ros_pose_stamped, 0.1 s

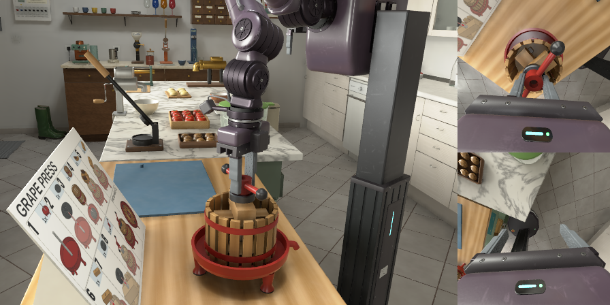R 422 -206 395, 0 0 -100, 0 -100 0, 110. L -141 615 197, -1 0 -100, 20 -98 0, 35. Base. Camera -675 1121 500, 72 -63 -31, -65 -76 3
right_pose: {position: {x: 0.4220, y: -0.2063, z: 0.3948}, orientation: {x: 1.000, y: 0.000, z: -0.001, w: 0.000}}
right_gripper: {position: 0.1100}
left_pose: {position: {x: -0.1412, y: 0.6146, z: 0.1966}, orientation: {x: 0.995, y: 0.100, z: -0.003, w: 0.002}}
left_gripper: {position: 0.0355}
base: {forward: 0.0000, left: 0.0000, turn_left: 0.000}

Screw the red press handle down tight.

right_pose: {position: {x: 0.4219, y: -0.2061, z: 0.3949}, orientation: {x: 1.000, y: 0.000, z: -0.001, w: 0.000}}
left_pose: {position: {x: -0.1415, y: 0.6153, z: 0.1969}, orientation: {x: 0.997, y: 0.082, z: -0.001, w: -0.001}}
left_gripper: {position: 0.0221}
base: {forward: -0.0001, left: -0.0001, turn_left: 0.000}
